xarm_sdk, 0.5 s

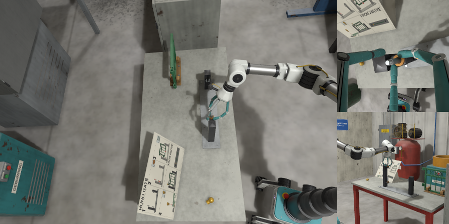R 678 -235 270, 29 49 -82, -42 -70 -57, 29, tips 0 -24 200, 15 9 197, -17 13 198. Base. Camera 579 310 1554, 23 -36 -90, -95 -30 -13
arm.set_servo_cartesian([677.8, -235.4, 270.3, -145.0, -0.1, -30.8])
arm.set_gripper_position(141)
arm.move_thumb(0.0, -24.2, 199.5)
arm.move_index(14.9, 9.1, 197.1)
arm.move_middle(-16.6, 12.7, 198.1)
base.move(0.0, 0.0, 0.0)

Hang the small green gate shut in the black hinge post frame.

arm.set_servo_cartesian([676.6, -238.3, 308.7, -145.1, 0.0, -30.8])
arm.set_gripper_position(180)
arm.move_thumb(0.0, -24.9, 199.5)
arm.move_index(21.4, 13.6, 200.1)
arm.move_middle(-20.4, 13.5, 199.9)
